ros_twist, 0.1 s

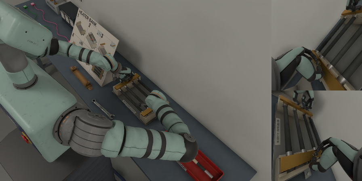R 454 -144 58, 0 -1 -100, 88 48 -1, 10, tips 15 23 90, 15 55 91, 6 37 54. L 484 88 62, -1 0 -100, -96 26 1, 9, tips 14 -25 89, 16 -55 92, 6 -37 53. Base. Camera -108 -540 1011, 46 44 -77, 67 -74 -1

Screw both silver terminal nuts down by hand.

right_twist: {linear: {x: 0.003, y: 0.017, z: 0.001}, angular: {x: 0.04, y: 0.02, z: 1.41}}
right_gripper: {position: 0.011}
right_thumb: {thumb_x: 0.000, thumb_y: 0.000, thumb_z: 0.000}
right_index: {index_x: 0.005, index_y: -0.023, index_z: -0.002}
right_middle: {middle_x: 0.000, middle_y: 0.000, middle_z: 0.000}
left_twist: {linear: {x: -0.008, y: -0.001, z: 0.004}, angular: {x: 0.05, y: 0.03, z: 1.26}}
left_gripper: {position: 0.010}
left_thumb: {thumb_x: 0.000, thumb_y: 0.000, thumb_z: 0.000}
left_index: {index_x: 0.000, index_y: 0.000, index_z: 0.000}
left_middle: {middle_x: 0.000, middle_y: 0.000, middle_z: 0.000}
cmd_vel: {linear: {x: 0.000, y: 0.000}, angular: {z: 0.00}}
